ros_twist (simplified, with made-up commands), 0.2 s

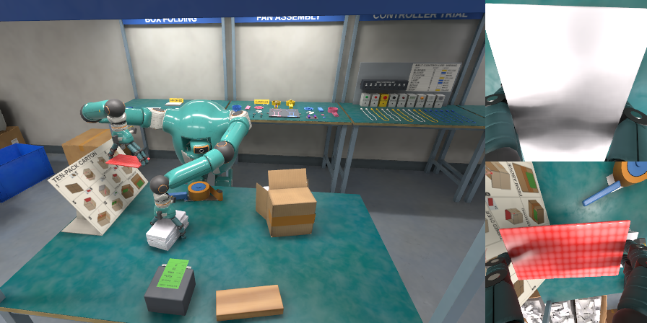R 479 -203 262, 0 0 -100, 16 99 0, 126, tips 0 -89 137, 12 87 138, -12 87 138. L 627 4 16, 0 0 -100, 17 99 0, 110, tips 0 68 145, 12 -68 146, -12 -50 146. Base. Camera 1378 423 765, -88 -12 -46, -13 99 -1

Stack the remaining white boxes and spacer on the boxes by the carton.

right_twist: {linear: {x: 0.000, y: 0.000, z: 0.000}, angular: {x: 0.00, y: 0.00, z: 0.00}}
right_gripper: {position: 0.126}
right_thumb: {thumb_x: 0.000, thumb_y: 0.000, thumb_z: 0.000}
right_index: {index_x: 0.000, index_y: 0.000, index_z: 0.000}
right_middle: {middle_x: 0.000, middle_y: 0.000, middle_z: 0.000}
left_twist: {linear: {x: 0.000, y: 0.000, z: 0.000}, angular: {x: 0.00, y: 0.00, z: 0.00}}
left_gripper: {position: 0.088}
left_thumb: {thumb_x: 0.000, thumb_y: -0.022, thumb_z: 0.005}
left_index: {index_x: 0.000, index_y: 0.015, index_z: 0.005}
left_middle: {middle_x: 0.000, middle_y: 0.010, middle_z: 0.000}
cmd_vel: {linear: {x: 0.000, y: 0.000}, angular: {z: 0.00}}
